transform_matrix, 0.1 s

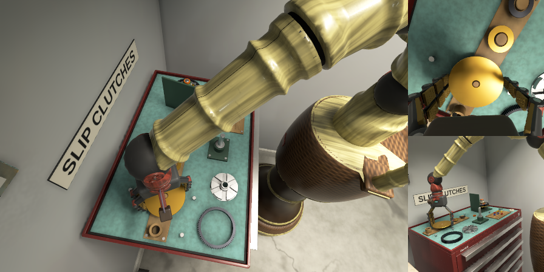R 566 433 22, 0 -1 -100, -76 -64 0, 118. Camera 452 542 609, 11 -51 -85, -94 -33 8
matrix: 0.645 -0.765 0.003 0.566 -0.765 -0.645 -0.007 0.433 0.007 0.003 -1.000 0.022; gripper: 0.118

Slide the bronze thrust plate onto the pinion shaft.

matrix: 0.644 -0.765 0.004 0.561 -0.765 -0.644 -0.006 0.420 0.007 0.001 -1.000 0.049; gripper: 0.109
